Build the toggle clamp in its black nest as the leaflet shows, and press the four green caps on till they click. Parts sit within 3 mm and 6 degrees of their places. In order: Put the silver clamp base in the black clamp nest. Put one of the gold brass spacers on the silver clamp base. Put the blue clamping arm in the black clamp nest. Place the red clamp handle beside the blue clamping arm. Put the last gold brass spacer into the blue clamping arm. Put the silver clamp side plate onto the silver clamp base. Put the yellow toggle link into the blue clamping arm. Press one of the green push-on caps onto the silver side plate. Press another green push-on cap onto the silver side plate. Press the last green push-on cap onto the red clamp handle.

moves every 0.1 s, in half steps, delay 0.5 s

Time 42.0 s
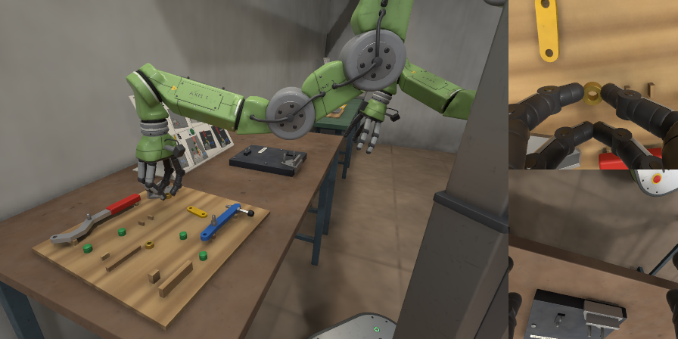C523 R590569483465594502498501400126t518426647i518574647m482574647r482426647e647527415 L441577404500600500440500420012t519513646i518485646m482495646r482506646e516526391

L553500568
L557500571
L559498569
L561498565
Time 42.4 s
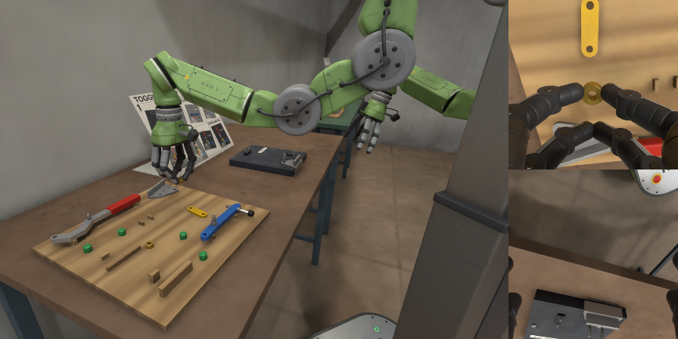C523 R590569483465594502498501400126t518426647i518574647m482574647r482426647e647527415 L448572414500600500440500420012t519513646i518485646m482495646r482506646e520525393

L561498563
L561502565
L561502565
L563500563
